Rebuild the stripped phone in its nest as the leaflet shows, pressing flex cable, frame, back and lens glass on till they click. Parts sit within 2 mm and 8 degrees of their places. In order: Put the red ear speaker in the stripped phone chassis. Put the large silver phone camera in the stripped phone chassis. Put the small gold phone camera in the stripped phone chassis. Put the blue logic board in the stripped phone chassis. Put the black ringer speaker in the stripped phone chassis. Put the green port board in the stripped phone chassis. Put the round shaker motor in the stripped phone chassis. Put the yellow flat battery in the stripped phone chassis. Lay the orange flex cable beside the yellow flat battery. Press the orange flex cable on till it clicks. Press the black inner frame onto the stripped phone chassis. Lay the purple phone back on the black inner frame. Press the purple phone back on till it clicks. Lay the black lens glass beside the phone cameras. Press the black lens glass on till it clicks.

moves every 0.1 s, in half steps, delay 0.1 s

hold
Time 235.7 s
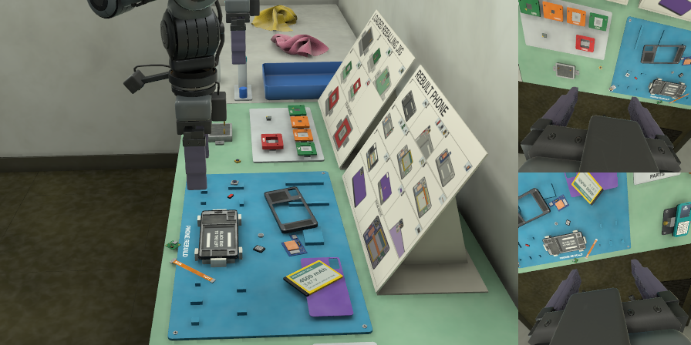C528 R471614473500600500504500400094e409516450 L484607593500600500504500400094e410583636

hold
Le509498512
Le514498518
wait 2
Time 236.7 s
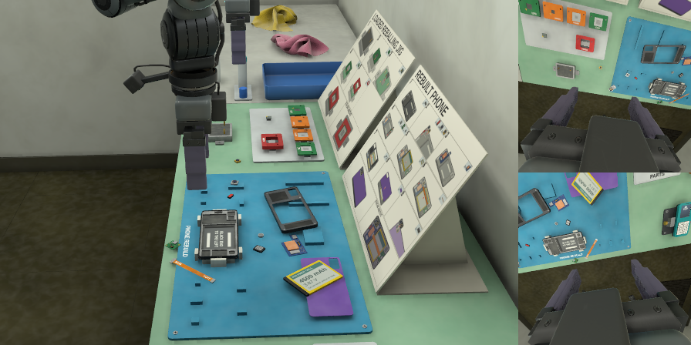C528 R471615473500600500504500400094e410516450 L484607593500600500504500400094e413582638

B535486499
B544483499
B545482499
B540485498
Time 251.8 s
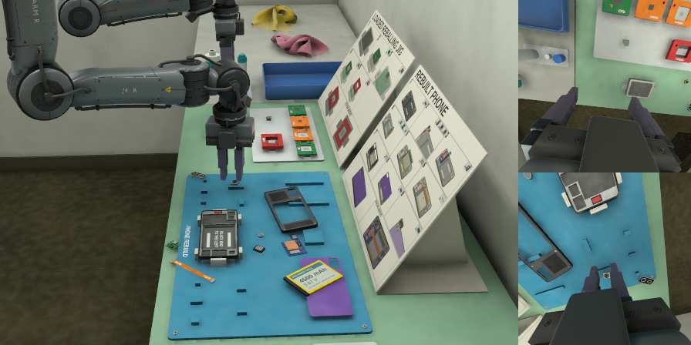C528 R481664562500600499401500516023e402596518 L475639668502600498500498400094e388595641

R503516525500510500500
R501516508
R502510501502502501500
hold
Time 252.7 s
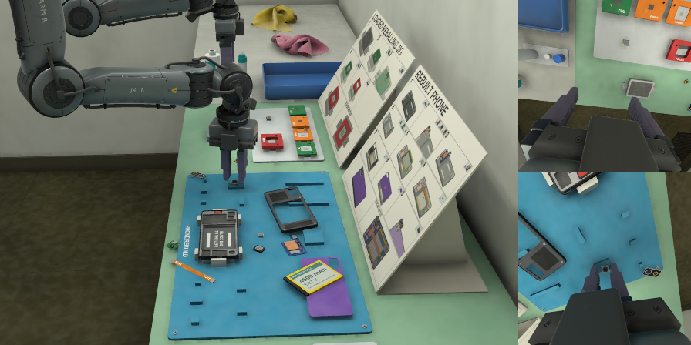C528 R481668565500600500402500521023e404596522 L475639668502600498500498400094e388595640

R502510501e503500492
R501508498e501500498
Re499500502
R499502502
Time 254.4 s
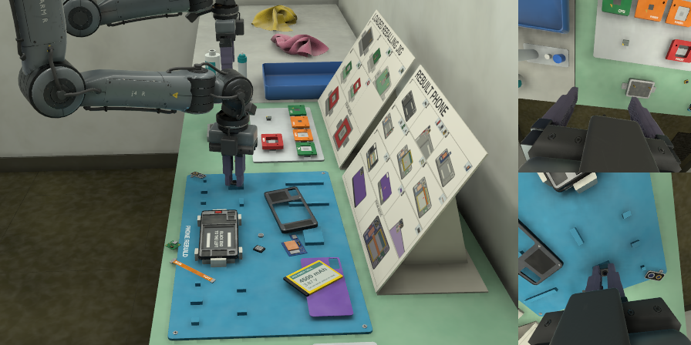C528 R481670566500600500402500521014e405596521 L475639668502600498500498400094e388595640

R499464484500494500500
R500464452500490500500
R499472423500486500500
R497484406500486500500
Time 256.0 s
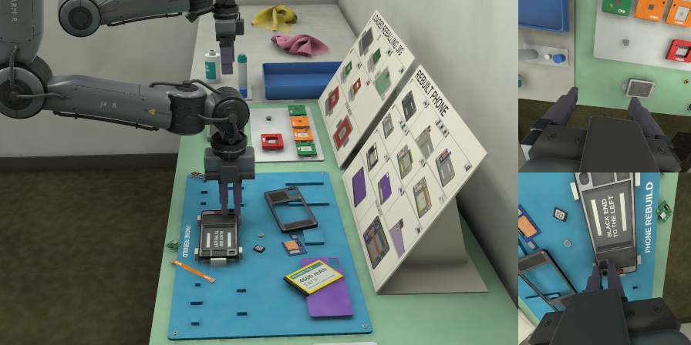C528 R480667530500600500400500496014e393595518 L475639668502600498500498400094e388595640

R500502500
hold
R500502500
R502504501
hold
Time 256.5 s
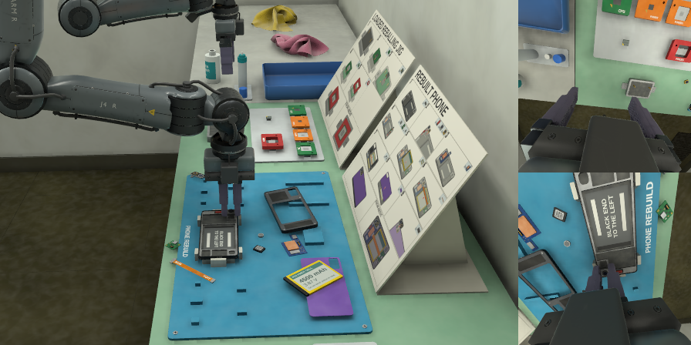C528 R481668530500600500400500496014e393595518 L475639668502600498500498400094e388595640

R500502500
hold
R498502499500500500504
hold
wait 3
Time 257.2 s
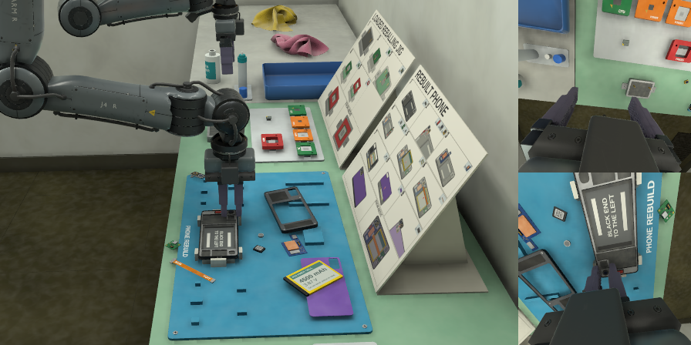C528 R481668530500600500400500496018e393595518 L475639668502600498500498400094e388595640

hold
R498486509500496500500
R498474522500490500500
R502478550500486500500
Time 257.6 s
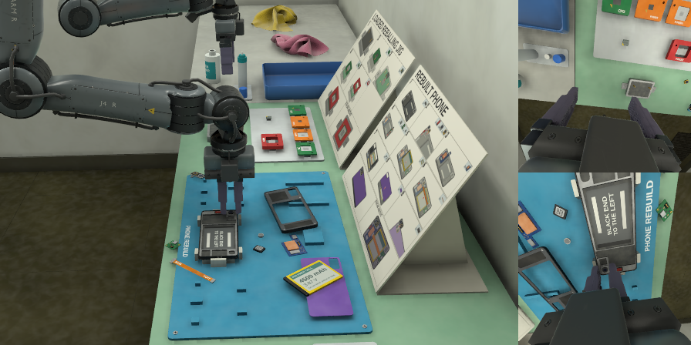C528 R480665532500600500400500493018e392595518 L475639668502600498500498400094e388595640

R505488578500484500500
R506496593500482500500
R502500598500482500500
R502500598502482501500
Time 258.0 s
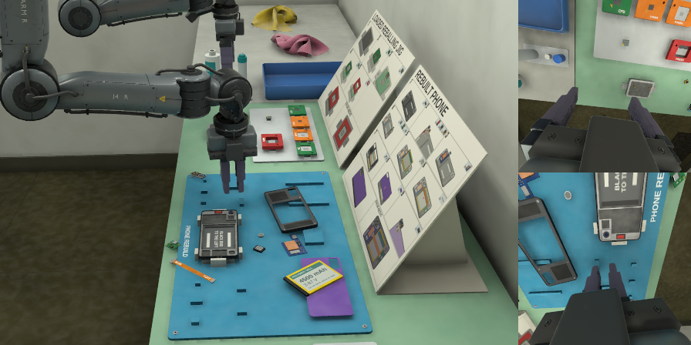C528 R481664549500600500402500481018e396595517 L475639668502600498500498400094e388595641

R503500596502482501500
R504498599501482498500
R504498599501482498500
R503500596500482500500
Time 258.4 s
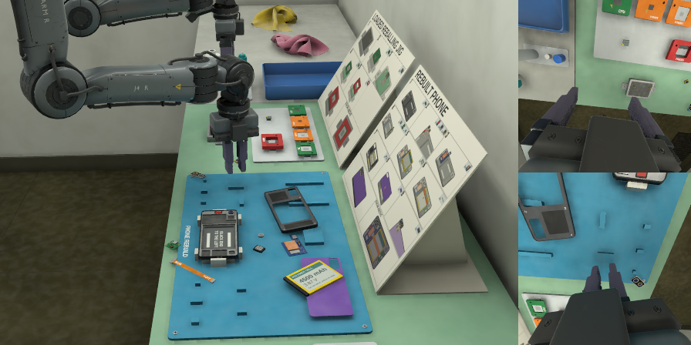C528 R482663573500600500406500466018e409596521 L475639668502600498500498400094e388595641

R503500594500484500500
R503502584502484501500
R502506570502482501500
R499514553501482498500
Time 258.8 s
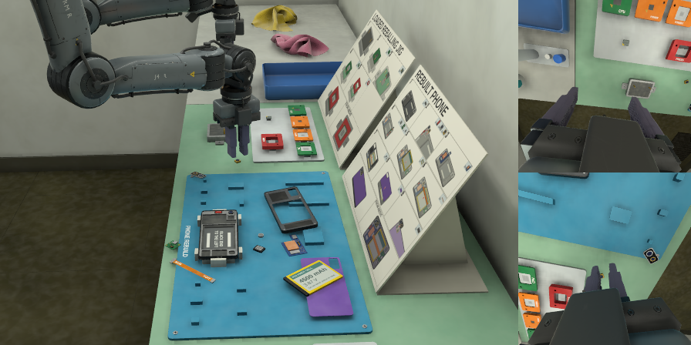C528 R482664592500600500411500454018e418595531 L475639668502600498500498400094e388595641

R500520536501482498500
R501520518500488500500
R501514506500494500500e512498501
R500508500
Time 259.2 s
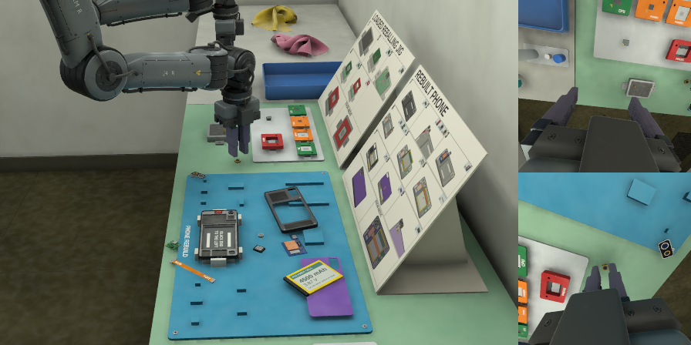C528 R482668597500600500416500445018e421594533 L475639668502600498500498400094e388595641

R500504497
R500502500
hold
hold
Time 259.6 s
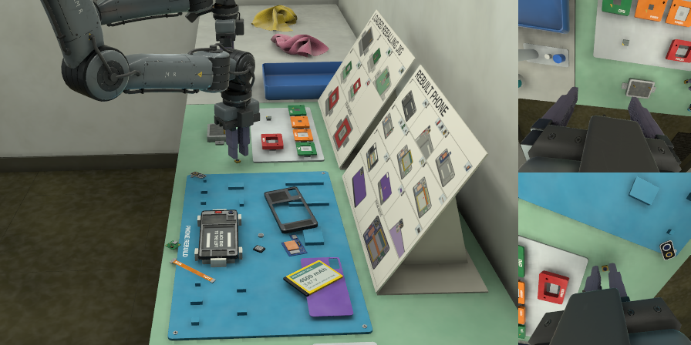C528 R482669597500600500416500445018e421594533 L475639668502600498500498400094e388595640

R500508500500498500500
R500516500
R500518500500498500500
R500514500
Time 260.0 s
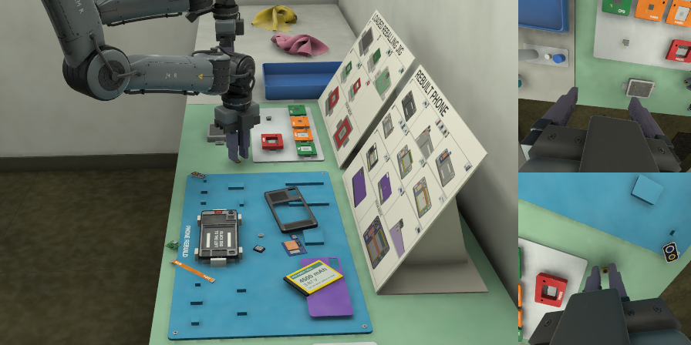C528 R482671597500600500417500444018e422594533 L475639668502600498500498400094e388595640

R500510500
R500508500
hold
hold
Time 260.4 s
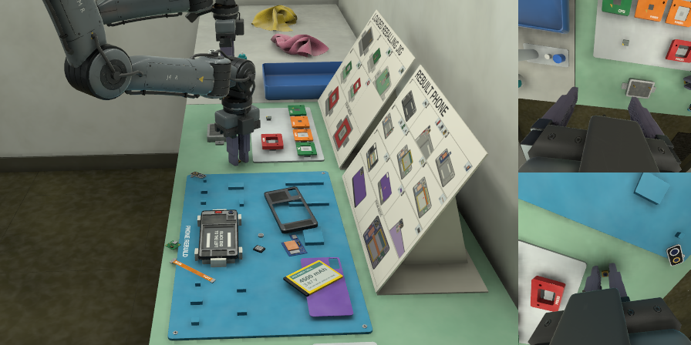C528 R483673597500600500417500444018e423594534 L475639668502600498500498400094e388595640

R500500500500500500497
R500500500500500500496
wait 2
R500500500500500500497
hold
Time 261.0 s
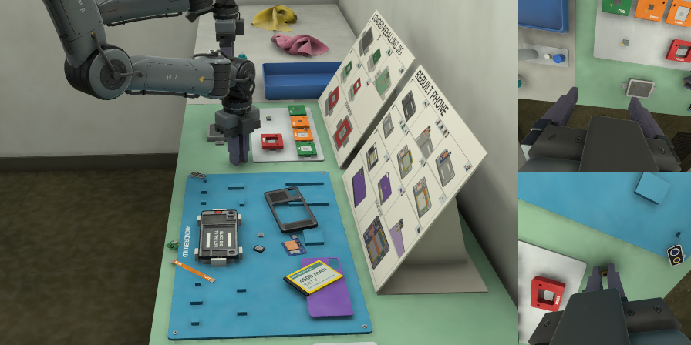C528 R483673597500600500417500444012e423594534 L475639668502600498500498400094e388595640

R498500499500500500497
hold
R500500500
hold
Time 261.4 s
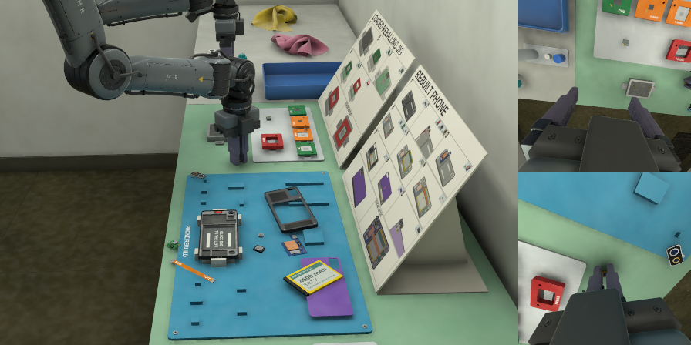C528 R482673597500600500417500444011e422594534 L475639668502600498500498400094e388595640

hold
hold
R498480496500504500500
R500460487500508500500
R499456456500514500500
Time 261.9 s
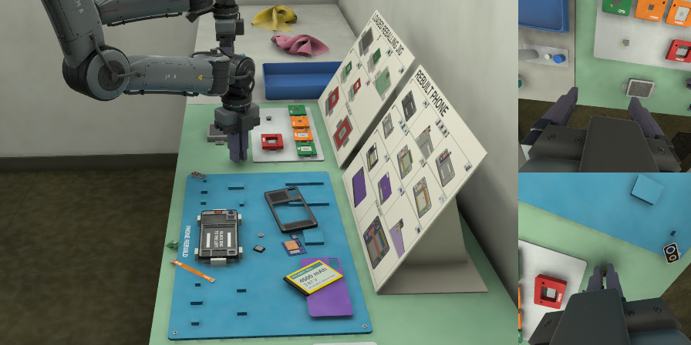C528 R482669596500600500416500446011e421594532 L475639668502600498500498400094e388595640

R499458423500518500500
R497472404500518500500
R497486396500518500500
R497496394499520502500
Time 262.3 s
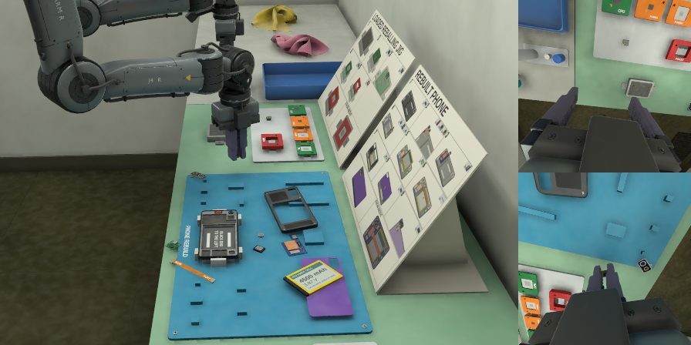C528 R482662576501600501409501459011e410596522 L475639668502600498500498400094e388595640

R497500394499520502500
R498502392500518500500
R497502394500518500500
R496500395498520499500
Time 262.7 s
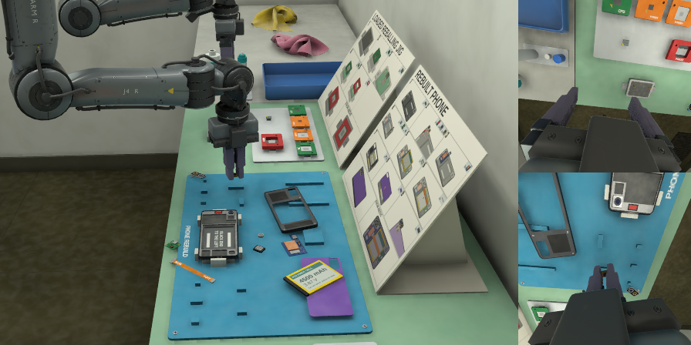C528 R481662552500600501404500473011e398596518 L475639668502600498500498400094e389595640

R497500399498520499500
R499502408499518502500
R500502419499518502500
R499510436498518499500
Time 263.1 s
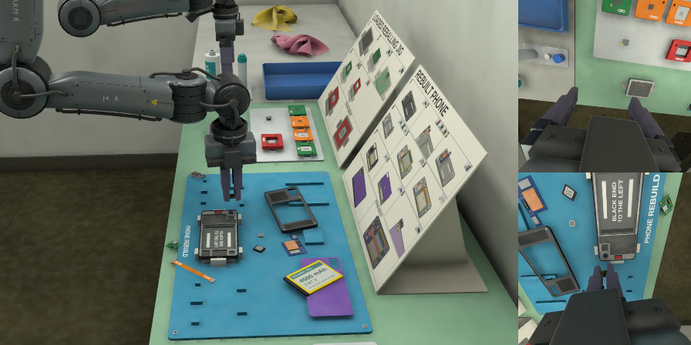C528 R481662531500600500401500487011e392595519 L475639668502600498500498400094e388595640

R499518456498518499500
R498520476
R501516493500504500500
R500510500
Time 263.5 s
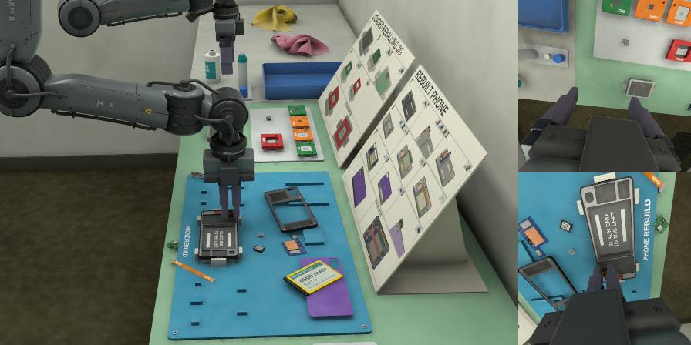C528 R481666525500600500400500496011e392595519 L475639668502600498500498400094e388595640

hold
R500502500
hold
hold
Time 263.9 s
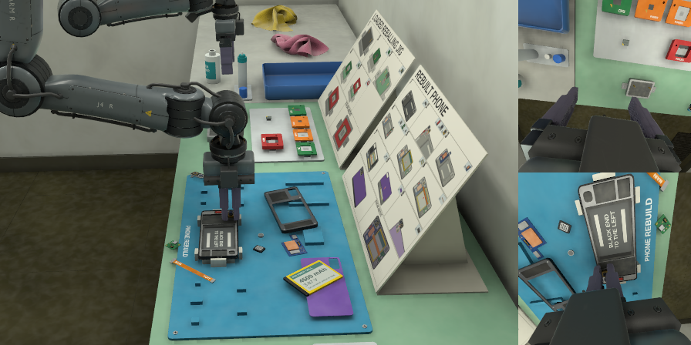C528 R480667525500600500400500496011e392595519 L475639668502600498500498400094e388595640

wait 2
R500502500
R500504500
R500504500
hold
R500502500
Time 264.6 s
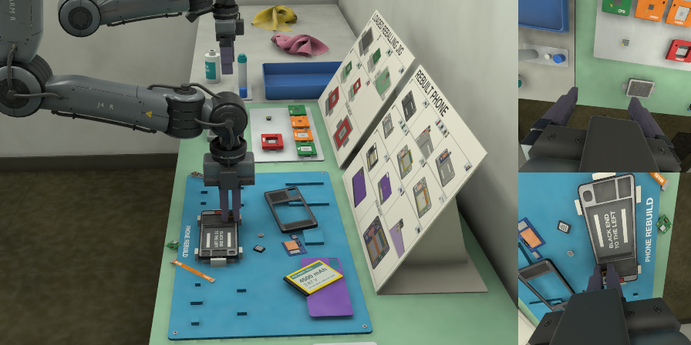C528 R480668525500600500400500496011e392595519 L475639668502600498500498400094e388595640

hold
R500500500500500500505
hold
hold
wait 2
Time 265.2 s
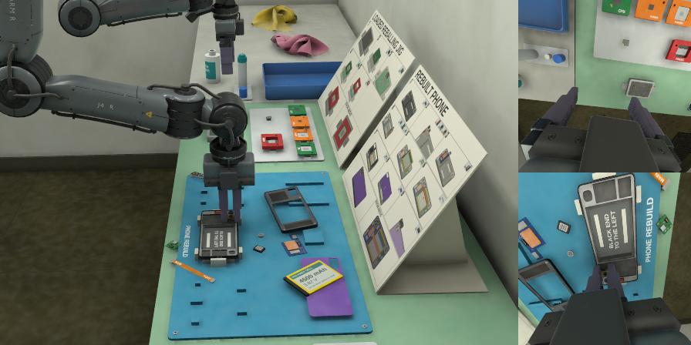C528 R481668525500600500400500496016e392595519 L475639668502600498500498400094e388595640

hold
R501490498500488500500
R504480498500472500513
R509482495500458500500
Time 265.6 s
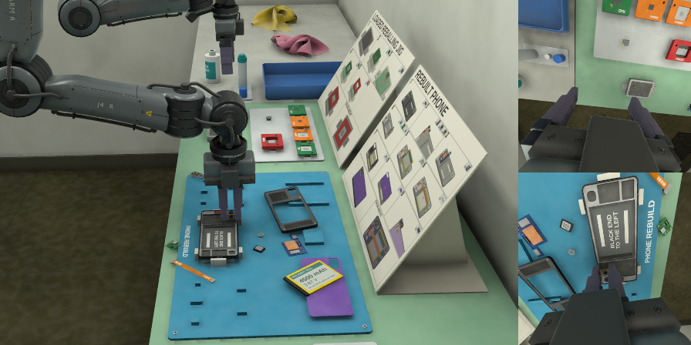C528 R481666525500600500401500486029e392595519 L475639668502600498500498400094e388595640

R513488490500450500500
R517492488500446500500
R518494486500444500500
R518498486500446500500e529504495
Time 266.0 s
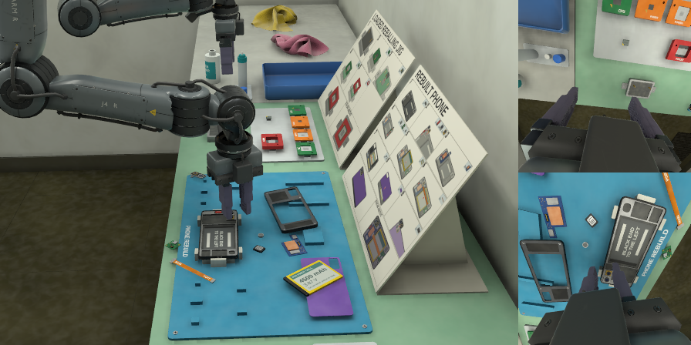C528 R484664522501600500415500447029e395595519 L475639668502600498500498400094e388595640

R519498485500446500500
R521498483500446500500
R519500485500446500500
R519502485500446500500
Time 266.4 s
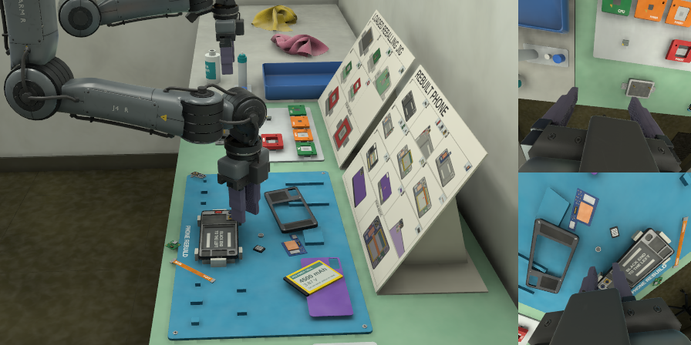C528 R489663519501600500444500417029e402596518 L475639668502600498500498400094e388595640

R519500485500446500500
R521500483499446502500
R521500486499446502500
R521498486500446500500
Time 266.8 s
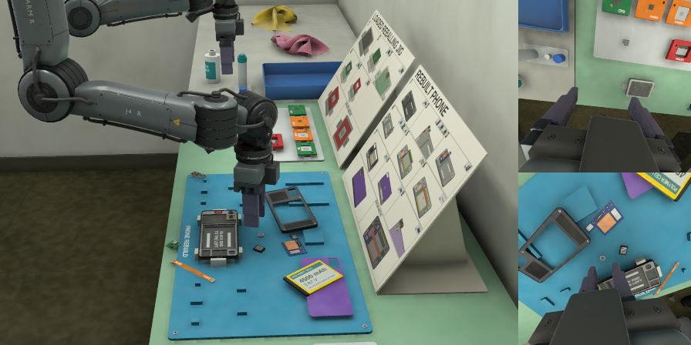C528 R493663515500600500484500401029e409596515 L475639668502600498500498400094e388595640

R519500485502446501500
R518500484502446501500
R522500484500446500500
R522500484500446500500
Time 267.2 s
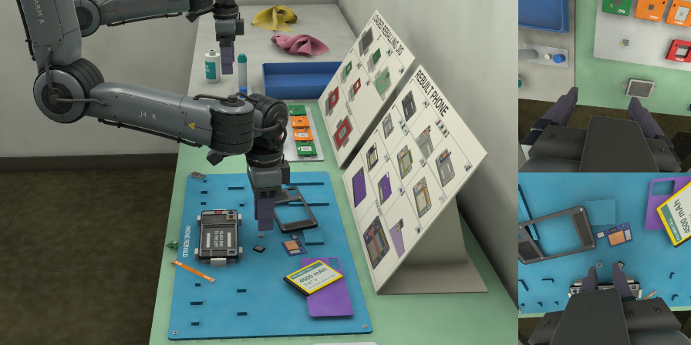C528 R498663512500600500526500403029e417595512 L475639668502600498500498400094e388595640

R519500485500446500500
R518500486500446500500e535488461
R518500486500446500500
R519500485500446500500
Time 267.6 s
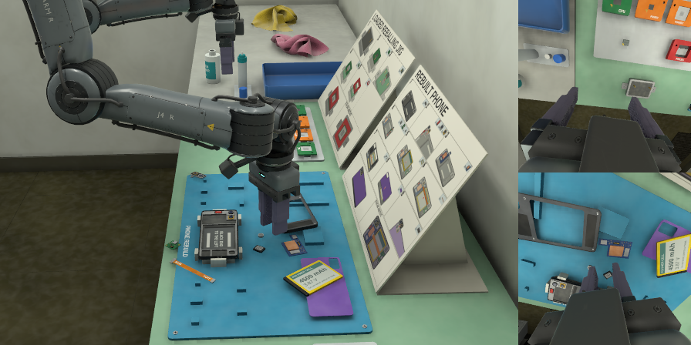C528 R502663509500600500564500423029e424592504 L475639668502600498500498400094e388595640

R518500486500446500500
R518502486500446500500
R518502486500446500500
R518504486502446501500
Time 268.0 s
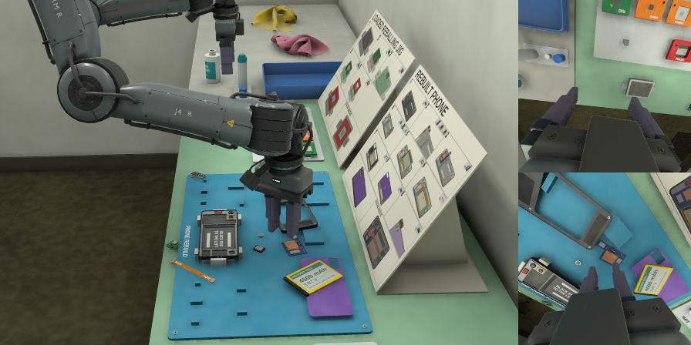C528 R506664505500600499590500456029e431588495 L475639668502600498500498400094e388595640

R517504488502446501500
R515506487500446500500
R513510490500446500500
R511512493501446498500
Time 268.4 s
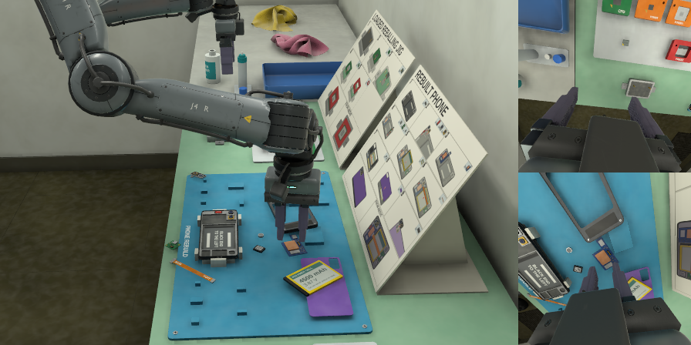C528 R510666503499600500600501497029e437584488 L475639668502600498500498400094e388595640

R508512496501448498500
R502514497500462500500
R501512498500478500500
R500506500500490500500
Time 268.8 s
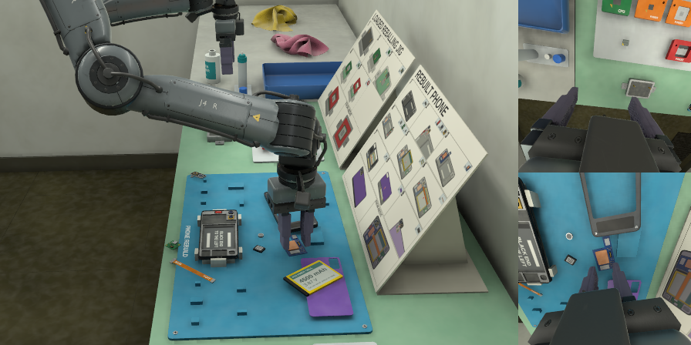C528 R511668502500600500596500527029e439581485 L475639668502600498500498400094e388595640

R500502500
hold
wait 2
R500508500
R500514500500498500500
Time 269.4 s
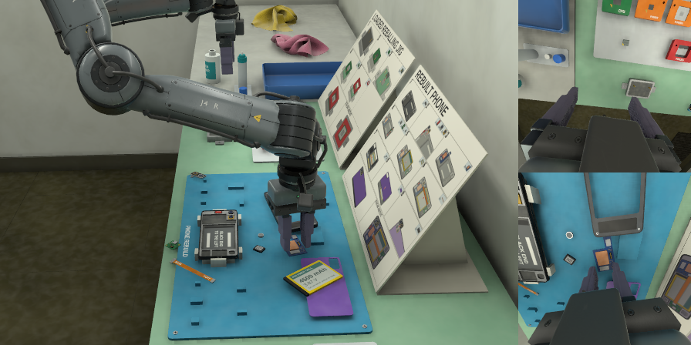C528 R511669502500600500596500528029e439581485 L475639668502600498500498400094e388595640

R499512502
R500510500
R500508500
R500504500
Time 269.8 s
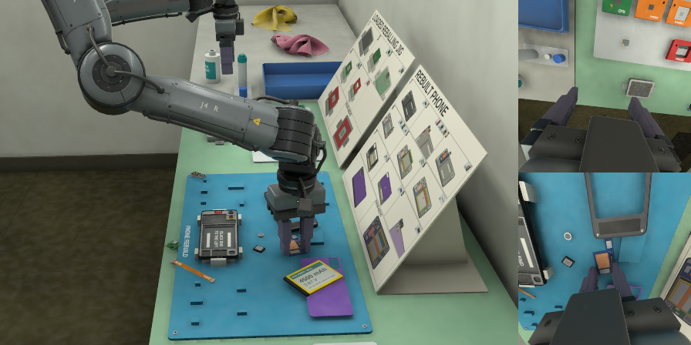C528 R511672502499600500596501529029e440581486 L475639668502600498500498400094e388595640

R500502500
hold
hold
R500500500500500500497
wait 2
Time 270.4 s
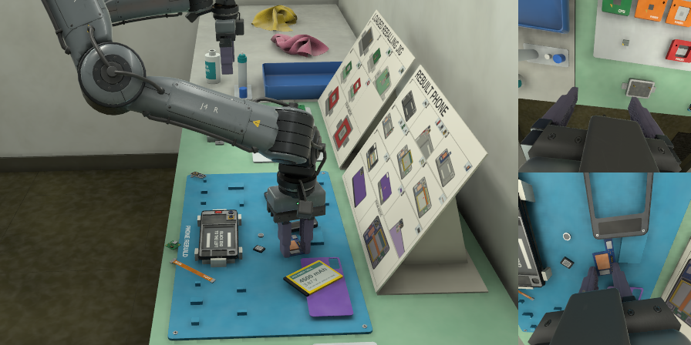C528 R511672502500600500596501529029e440581486 L475639668502600498500498400094e388595640

hold
R500500500500500500497
hold
R500500500500500500497
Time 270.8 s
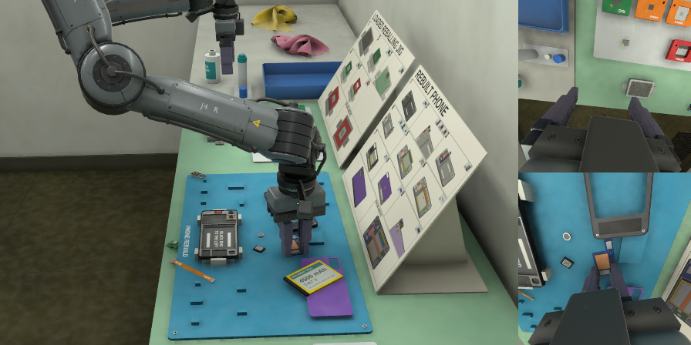C528 R511672502500600500596501529023e440581486 L475639668502600498500498400094e388595640

hold
hold
hold
R500482500500502500500
R499466502500508500500
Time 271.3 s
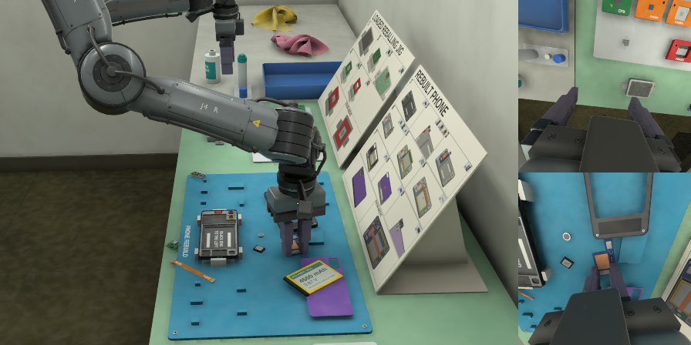C528 R511672502499600500596501529021e439581485 L475639668502600498500498400094e388595640

R488462509500526500500e477514510
R472466516500544500500
R459478524500550500500
R453486524500552500500
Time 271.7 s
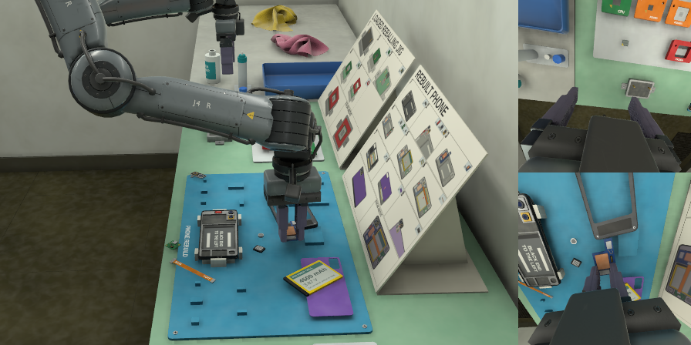C528 R507664505500600500600500505021e432585489 L475639668502600498500498400094e388595640

R451494527500552500500
R449498529502552501500
R449500529500552503500
R452500529499550502500e450526555
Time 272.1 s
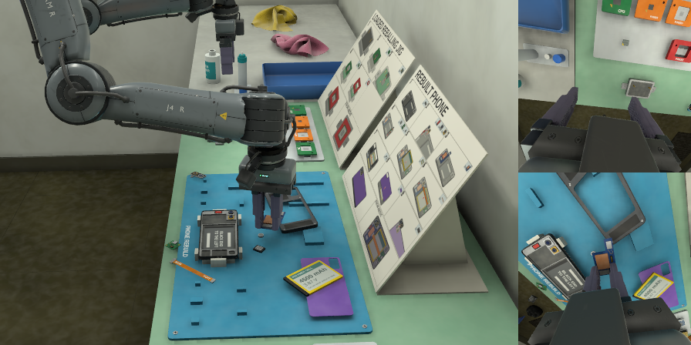C528 R496662511500600500594500465021e422591496 L475639668502600498500498400094e388595640

R451502530500550500500e438526573
R448502531500550500500e432522581
R449500529500550500500e426514572
R452500526500550500500e425504553
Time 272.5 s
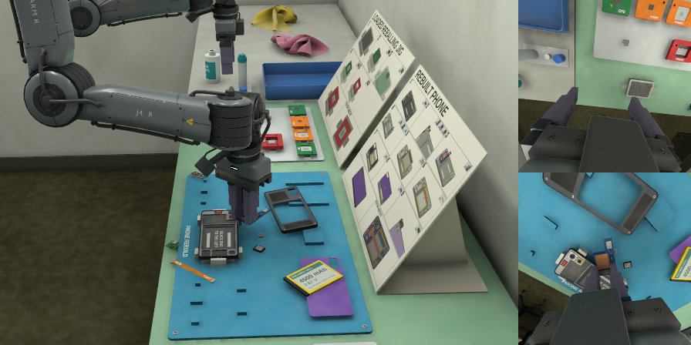C528 R484662517500600500573500432021e407596512 L475639668502600498500498400094e388595641

R453500524500552500500e428498530
R456500524500552500500e436494514
R462502523500550500500e444492500
R466506521500550500500e453490489
